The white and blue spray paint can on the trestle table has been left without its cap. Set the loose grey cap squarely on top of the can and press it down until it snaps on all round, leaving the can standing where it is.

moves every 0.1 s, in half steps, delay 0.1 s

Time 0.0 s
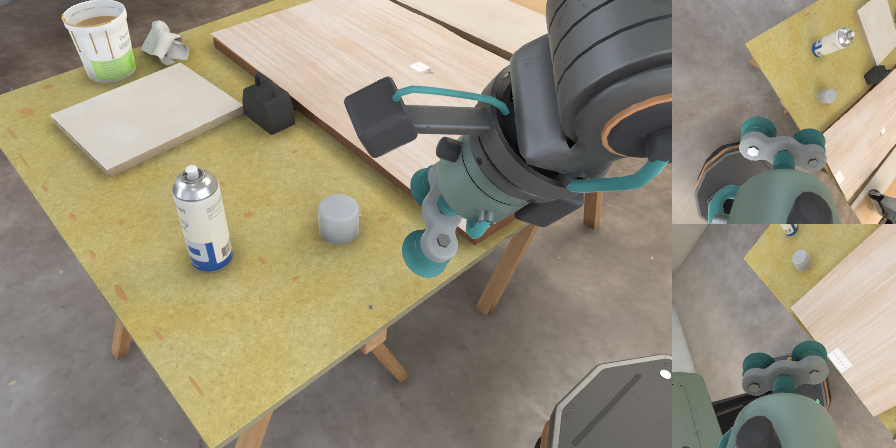C545 R602568452443573461477531592040e709510475 L514571323469587539518465592040e574480341

hold
L498502500
L493506506496502501500
L483514514491506504500e491506516
L469526526485510506500e485510524
L457538536481514508500e477516536
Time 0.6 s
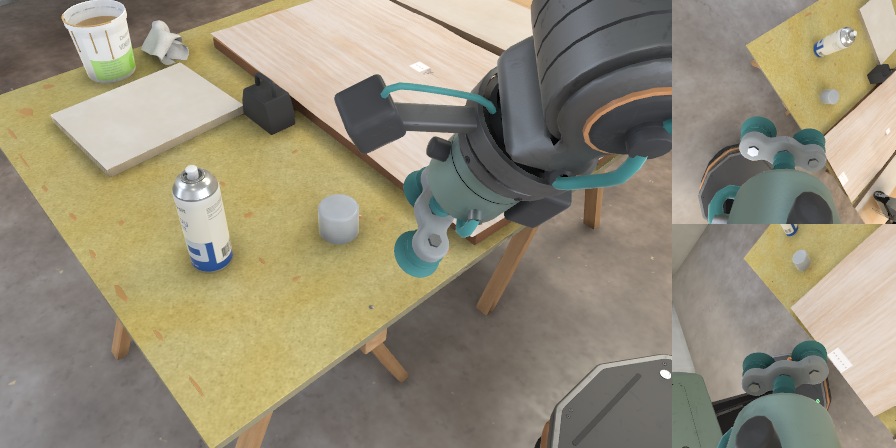C545 R602568452443573461477531592040e709510475 L512572325469588537520468593040e572481343

L451548548476518512500e473522545
L446558561473522514500e471528554
L445570574471528517500e467534563
L449582590470534519500e466542567
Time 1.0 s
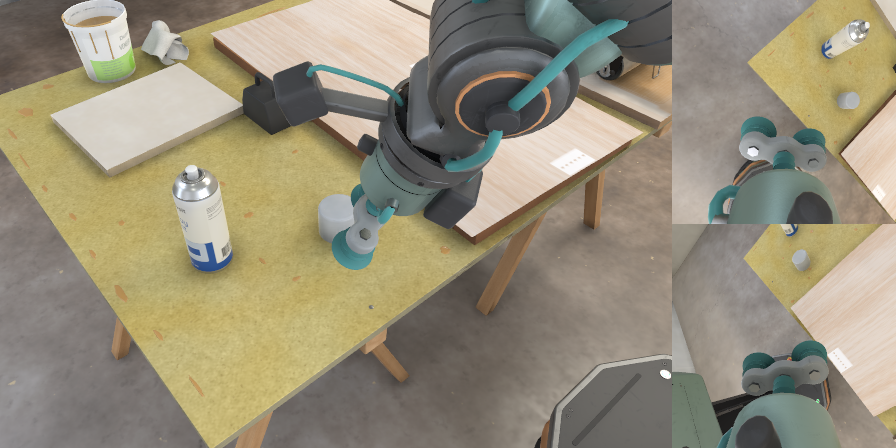C545 R602568452443573461477531592040e709510475 L502583335466591526534486593040e566485352

L456592604470538523500e469548571
L469598616473542525500e471554570
L485604624477546524500e473560570
L501606631481548525500e474564567
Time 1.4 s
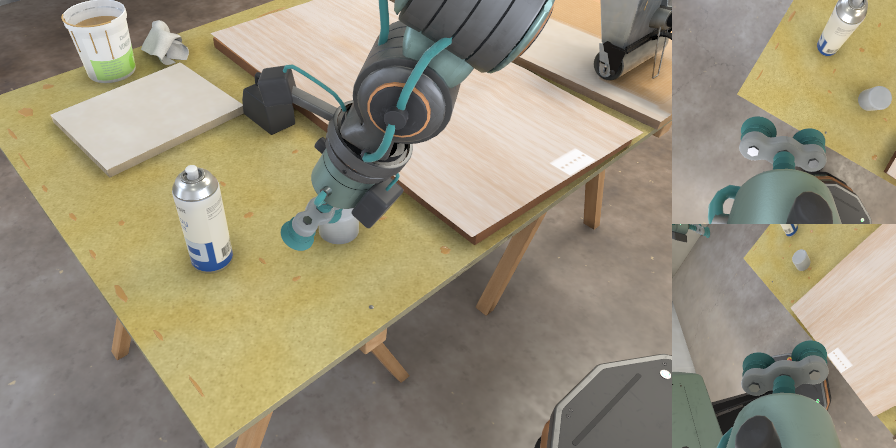C545 R602568452443573461477531592040e709510475 L492602356459590517559512580040e559496366

L520606635487550523500e477566563
L539602635493548522500e482566557
L553592625496544519500e487562550
L561580615500540516500e489558543
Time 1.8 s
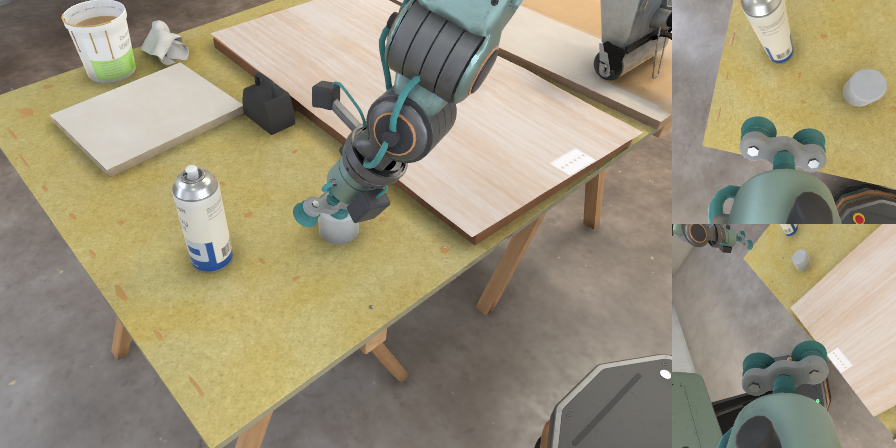C545 R602568452443573461477531592040e709510475 L497628388451584525581533548040e553513383

L566568602503536514500e490552535
L563554586507530511500e492546528
L554540568506524509500e495538522
L541528546506516507500e497526515
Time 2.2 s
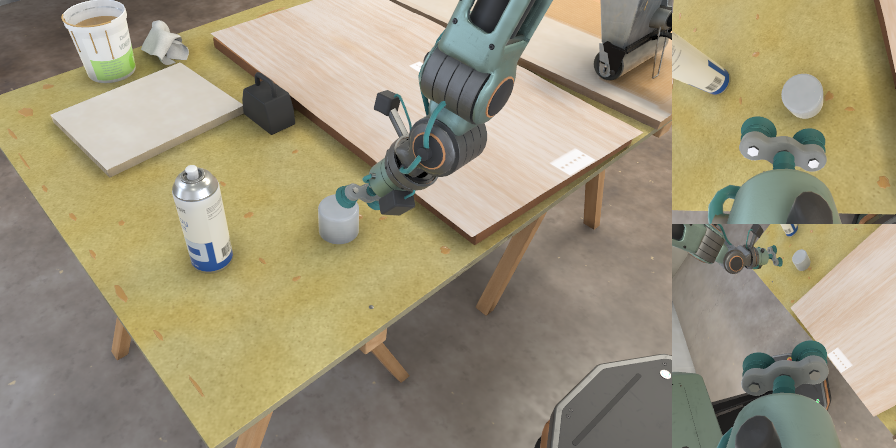C545 R602568452443573461477531592040e709510475 L509641406452579538587539529040e552521388

L527516527503510503500e498516509
L513506511
hold
hold
